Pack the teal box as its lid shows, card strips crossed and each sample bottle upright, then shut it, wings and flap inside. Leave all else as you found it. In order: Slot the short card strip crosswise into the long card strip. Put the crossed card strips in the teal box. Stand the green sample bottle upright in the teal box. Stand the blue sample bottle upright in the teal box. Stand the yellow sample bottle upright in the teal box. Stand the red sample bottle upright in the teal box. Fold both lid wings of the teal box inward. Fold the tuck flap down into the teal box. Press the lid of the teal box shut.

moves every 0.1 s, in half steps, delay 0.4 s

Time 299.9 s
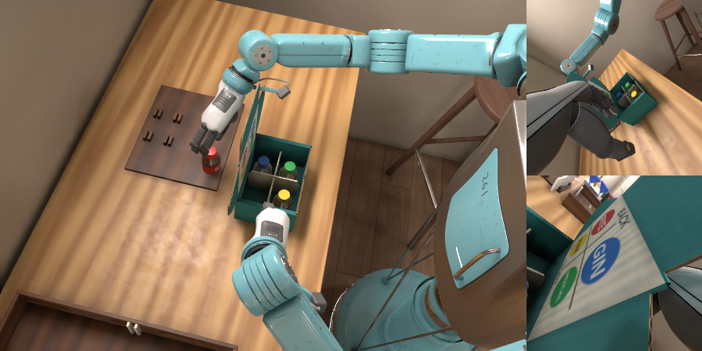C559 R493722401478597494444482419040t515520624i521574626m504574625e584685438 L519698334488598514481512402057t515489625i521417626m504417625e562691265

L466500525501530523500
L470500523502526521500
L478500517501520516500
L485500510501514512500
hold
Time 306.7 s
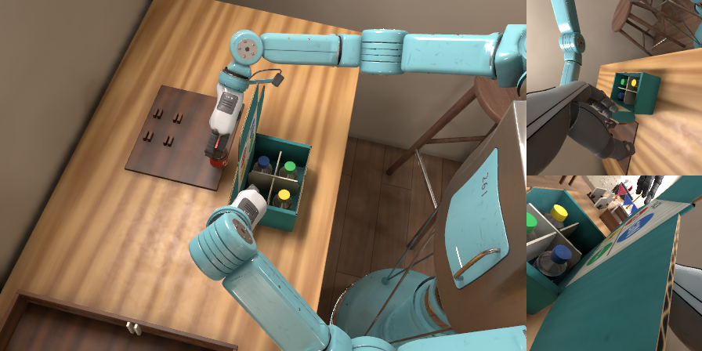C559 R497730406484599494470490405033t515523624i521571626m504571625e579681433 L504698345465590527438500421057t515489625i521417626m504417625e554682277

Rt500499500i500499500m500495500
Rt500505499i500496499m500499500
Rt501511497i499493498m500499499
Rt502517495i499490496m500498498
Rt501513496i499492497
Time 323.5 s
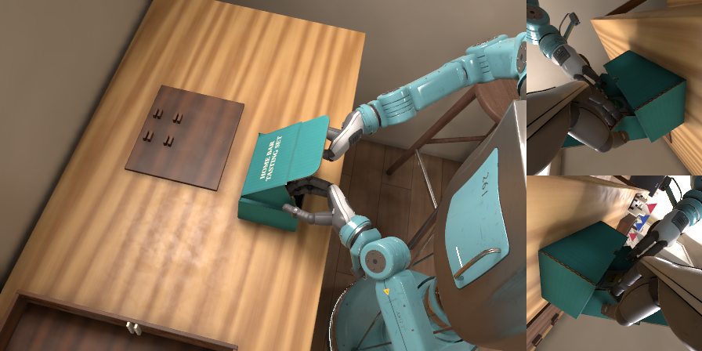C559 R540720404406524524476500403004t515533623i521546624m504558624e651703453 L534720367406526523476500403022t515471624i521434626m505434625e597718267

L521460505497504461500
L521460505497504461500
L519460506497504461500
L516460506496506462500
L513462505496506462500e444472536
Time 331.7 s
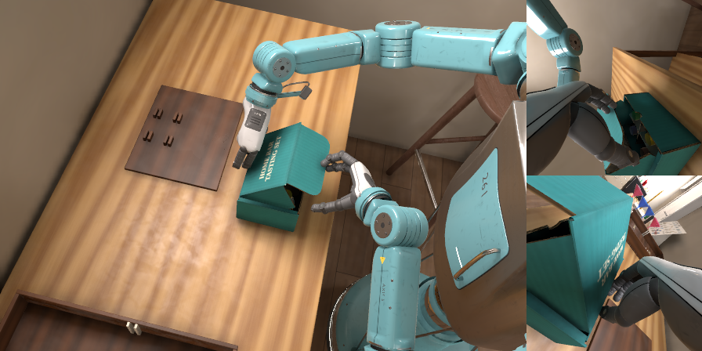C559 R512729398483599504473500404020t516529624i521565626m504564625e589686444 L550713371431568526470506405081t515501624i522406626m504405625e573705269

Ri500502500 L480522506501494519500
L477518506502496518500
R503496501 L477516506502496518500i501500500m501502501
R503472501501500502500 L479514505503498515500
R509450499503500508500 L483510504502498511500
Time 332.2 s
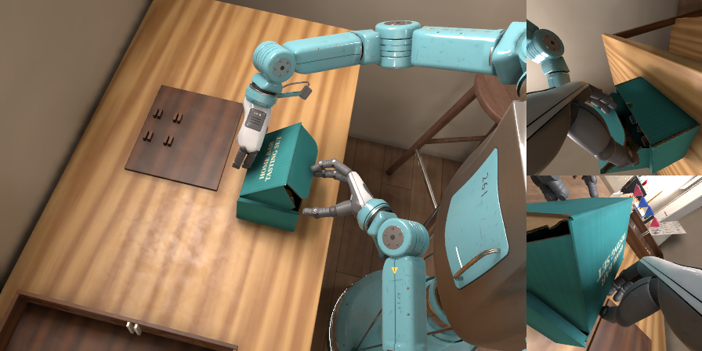C559 R511729398483599504473500404020t516529624i521564625m504564625e589686444 L546719372416548524473502404080t515501624i521406626m504405625e582712268

R530440494505502518500 L491504501m500501500
R554442487509502528500i500499500 L500500500499500498500
R571444483510498532500i500498500 L506498498498500494500
R574446481509494530500e557488551 L506498498
R564456483506494523500e544486540
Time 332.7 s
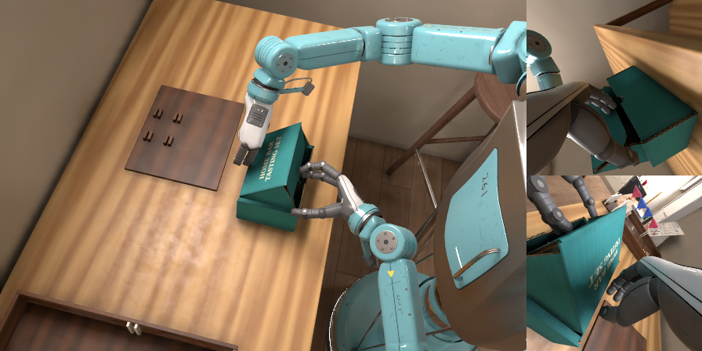C559 R512725398482598505473500404021t516529624i521566625m504564625e590684446 L541723374409534523476500403080t515501624i521406626m505406626e586714269

R547470487502494513500 L500500500
R524486493502496506500
Lm500501499
hold
R502502499499498498500
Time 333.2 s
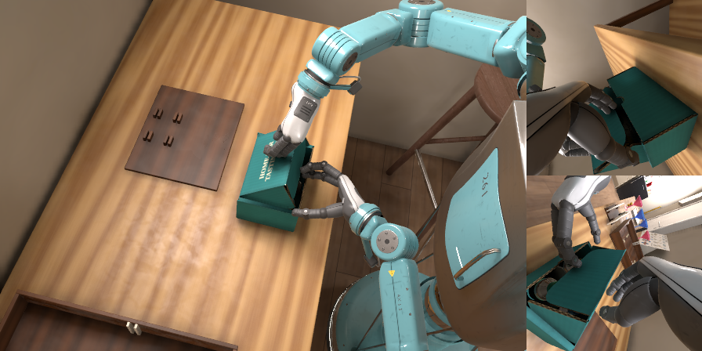C559 R526710395459590512474501403020t516529624i521564625m504564625e603682459 L541723373409535523476500403080t515501624i521406626m504406626e586714269

Lm499500500
hold
Lm499500501
R502504499i500501500 L499496498499500496500
R501510497 L502494496498500489500
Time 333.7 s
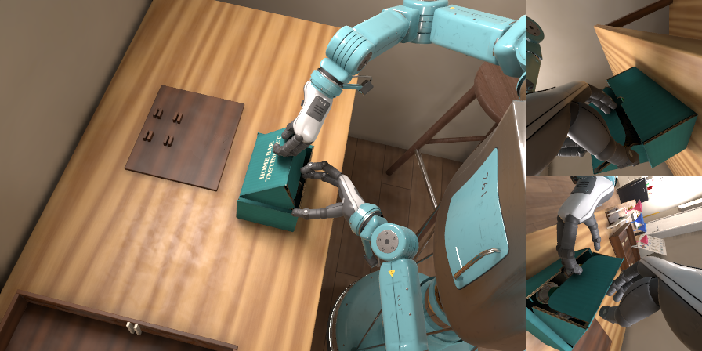C559 R531707393454588512476500403020t516529624i521564625m504564625e605682460 L541723373409535523476500403080t515501624i521406626m505406625e586714269

R505514497 L502494496495500486500
R508518497 L502498499495500482500
R508518497 L498500501495498482500
R506520498i501502501 L498498501496498483500
R506520498 L500498500497500488500
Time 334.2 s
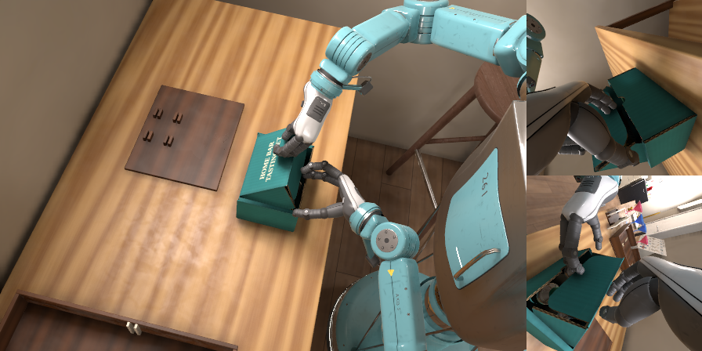C559 R531708393454588511476500403020t516529624i521563625m504564625e605682460 L542722373411540522476500403080t515501624i521406626m504406625e584713269

R506520498 L502500499499500491500
R504520499 L506502498
R504520499 L511500498m499500500
R506522498i501503501 L521496495
R507524500 L532492493m499499500
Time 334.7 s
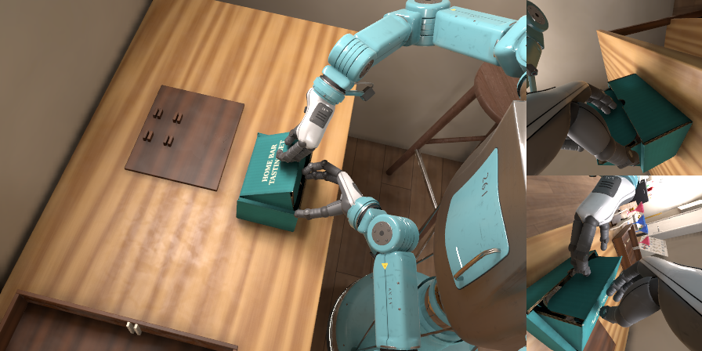C559 R533711393454588511476500403020t516529624i521563625m504564625e607683460 L542722373417552521476500403080t515501624i521406626m504406625e580710270

R509524499 L539490490m501500500
R509526499 L536488490
R508528497i500502500 L527492494
R506528498 L515496497
R506524498 L509498499
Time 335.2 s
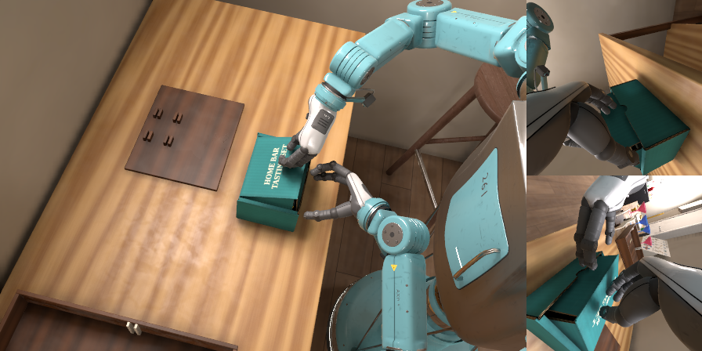C559 R534716392454588511476500403020t516529624i522564626m504564625e609685460 L548721371418553520476500403080t515501624i521406626m503406625e582712269

R504520499 L506498498
R502514499i500501500 L504498499
R500510500
R500506500
hold
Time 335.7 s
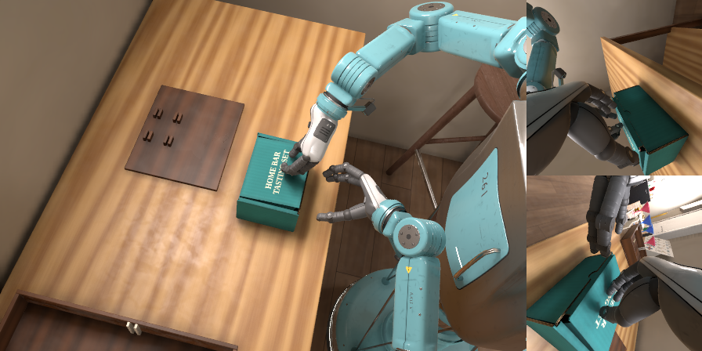C559 R536722392454588511476500403020t516529624i521565626m504564625e611687460 L553720370418553520476500403080t515501624i521406626m504406625e584713269

hold
R505478507t500495500i500506500m500505500 L495494482
R510454515t500490500i500513500m500510500 L487488460
R524440535t500486500i500514500m500514500 L481484443
R541444557i500509500 L479482437
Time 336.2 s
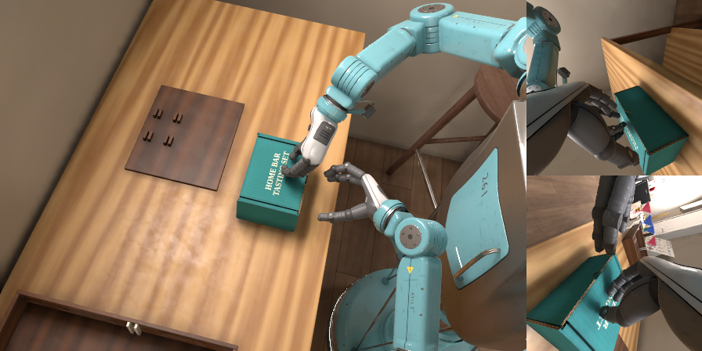C559 R536724392454588511476500403020t516529624i521565625m504564625e612688460 L554720370418553520476500403080t515501624i521406626m504406625e585713269

R551448572i500503500 L481482443
R552452573 L486484454
R545460566 L492492474
R536468553
R520484530
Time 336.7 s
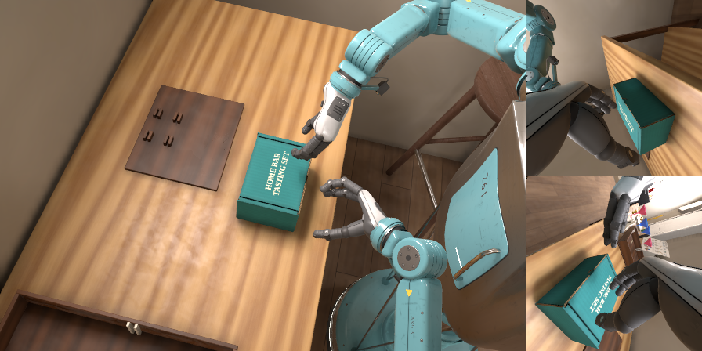C559 R543712401454588511476500403048t515516624i521579625m504578625e617680467 L550716358418553521476500403080t515501624i521406626m504406625e583709258

R505494511
hold
hold
L500500500
hold
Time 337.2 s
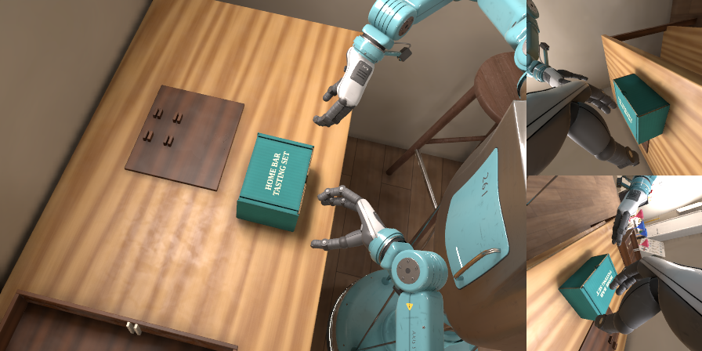C559 R552704414454588511476500403050t515515624i521579625m504579625e634663476 L548714353418553521476500403080t515501624i521406626m504406625e583706251

hold
hold
hold
hold
hold
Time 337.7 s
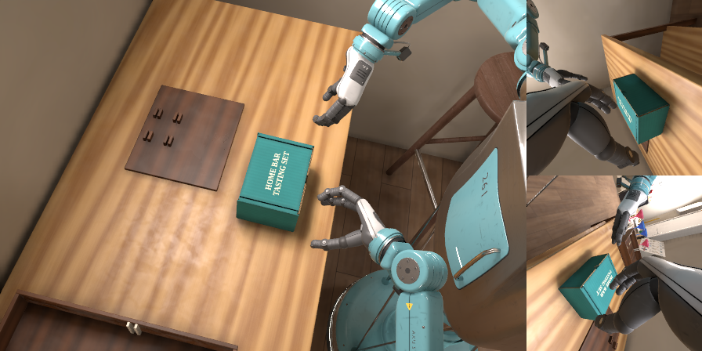C559 R552704414454588511476500403050t515515624i521579625m504579625e634663476 L548715353418553520476500403080t515501624i521406626m504406625e583706252

hold
hold
hold
hold
hold
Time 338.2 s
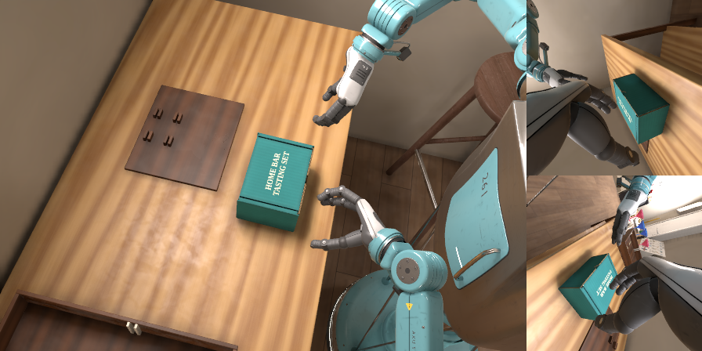C559 R552704414454588511476500403050t515515624i521579625m504579625e634663476 L548715353418553520476500403080t515501624i521406626m504406625e583706251

done
